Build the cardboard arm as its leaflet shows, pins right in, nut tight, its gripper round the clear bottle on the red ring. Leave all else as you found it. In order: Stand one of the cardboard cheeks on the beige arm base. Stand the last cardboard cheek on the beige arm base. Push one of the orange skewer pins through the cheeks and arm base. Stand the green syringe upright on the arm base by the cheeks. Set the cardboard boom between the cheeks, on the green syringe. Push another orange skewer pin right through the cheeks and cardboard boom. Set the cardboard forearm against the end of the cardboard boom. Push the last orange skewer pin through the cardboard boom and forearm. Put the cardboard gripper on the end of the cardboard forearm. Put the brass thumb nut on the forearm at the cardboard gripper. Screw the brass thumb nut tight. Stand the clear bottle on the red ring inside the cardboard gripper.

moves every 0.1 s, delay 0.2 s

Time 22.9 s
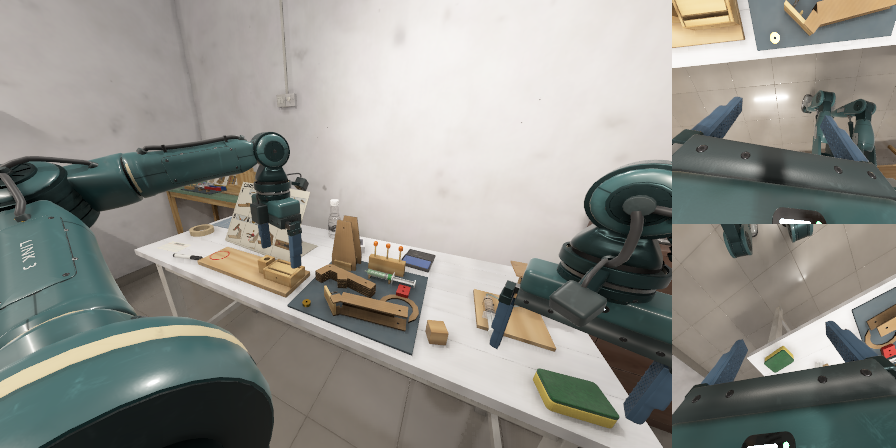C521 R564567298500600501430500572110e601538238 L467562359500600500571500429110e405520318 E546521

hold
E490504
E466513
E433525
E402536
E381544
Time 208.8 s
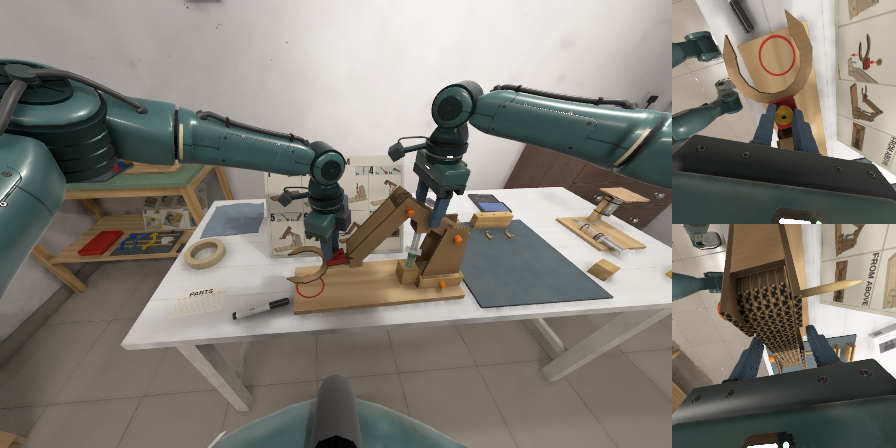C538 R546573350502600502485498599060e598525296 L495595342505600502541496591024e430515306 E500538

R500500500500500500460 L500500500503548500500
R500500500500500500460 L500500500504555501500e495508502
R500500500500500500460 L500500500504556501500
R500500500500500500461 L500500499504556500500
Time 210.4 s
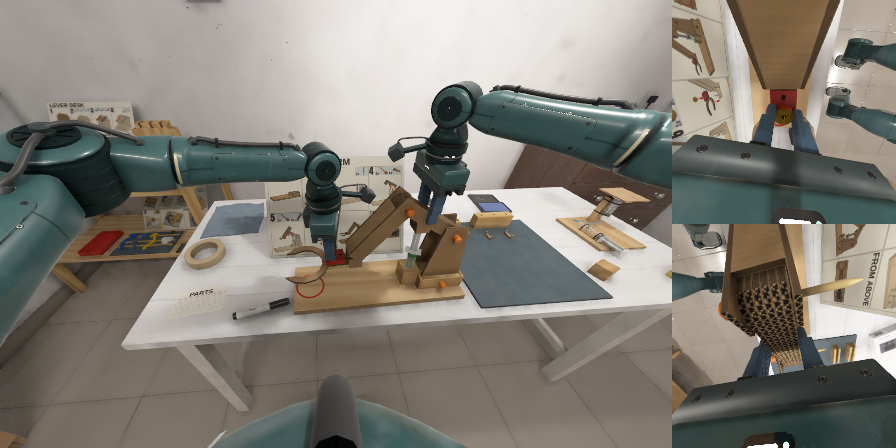C538 R546573350502600502485499599035e598525297 L495595342508600501481503402023e423528309 E500538

L498501500504555501500
L498501500505556501500
L498501500505556500500e499506501
L498502501504556500500
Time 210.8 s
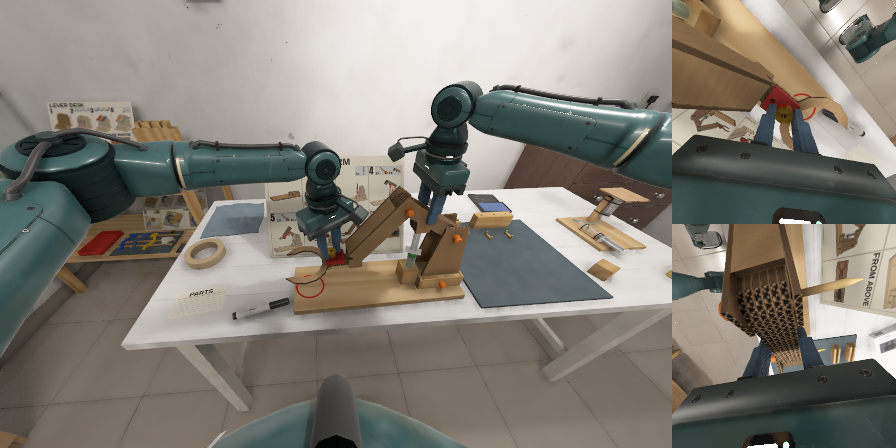C538 R546573350502600502485499599035e598525297 L495595342507600499413506451022e423531309 E500538

R500500501 L498502501504556501500e499504500
L498502501504556501500
L498502501503548500515e499502500
L497502500500508500512
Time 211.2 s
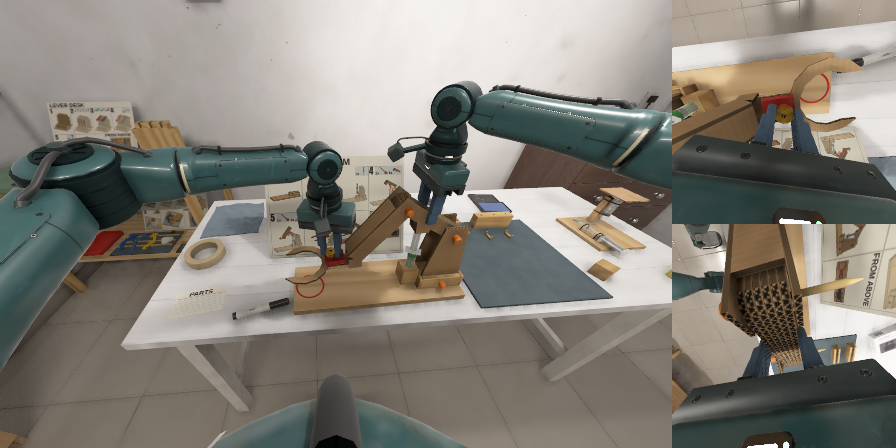C538 R546573350502600501485499599035e598525297 L495595342506600500406506534022e424533309 E500538

L498500500498465500500
L501499499497446499500e499494499
L501499499496442499500
L501500500496442499500
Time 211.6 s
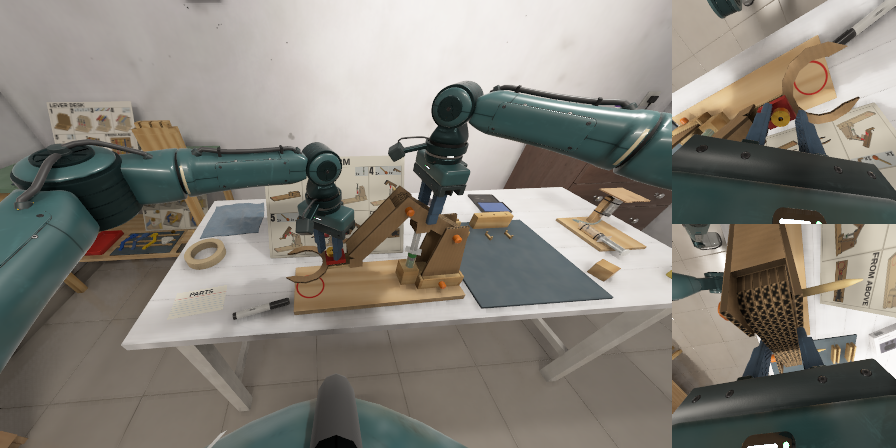C538 R546573350502600502485499599035e598525296 L494596342506600500412505547034e423534309 E500538

L501500500496442500500e500495499
L501500499496443500500
L501500499496442499500e500493499
L500500500496442499500
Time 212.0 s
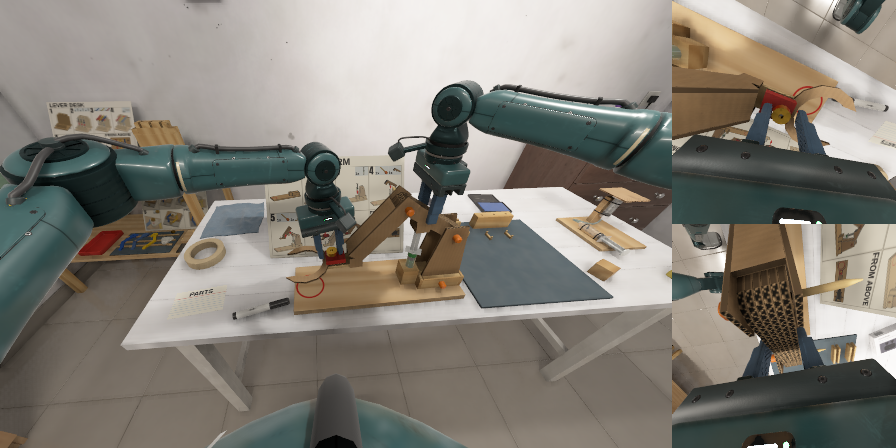C538 R546573350502600502485499599035e598525296 L495595342507600500408507462034e423531309 E500538

L501499501496441499500e501493499
L501500500496442500500
L501500500496442500500e503492499
L500500501496443499500
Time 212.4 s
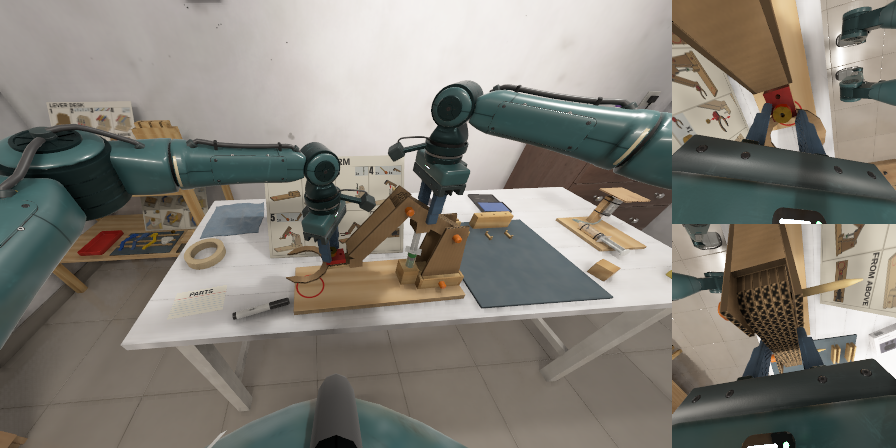C538 R546573350502600502485499599035e598525296 L495595342508600501472504404034e423529309 E500538

L500500501496442499500e502490498
L500500500496442499500
L500499501496442499500
L500500501496441499500e505492499
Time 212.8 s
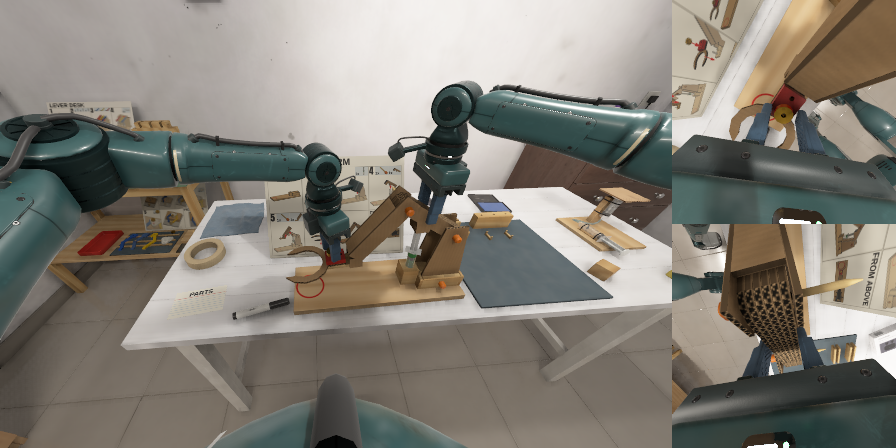C538 R546573350502600502485499599035e598525297 L495596342507600502556498417034e425525308 E500538

L500500501496441499500
L500500500496442499500e506489498
L499500500496443499500
L499500501496443499500
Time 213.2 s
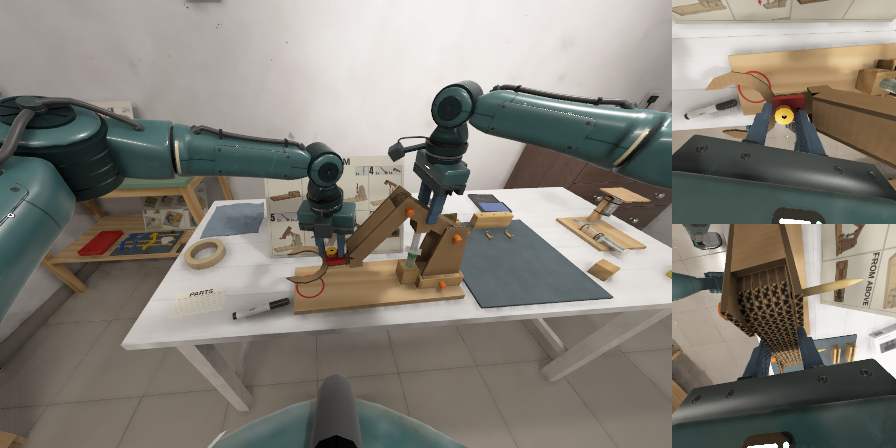C538 R546573350502600501485499599035e598525297 L495595342506600503600494492034e426522308 E500538

L500500500496443499500e506491498
L500500500496442499500
L500500500496442499500e507489497
L499500500496442499500
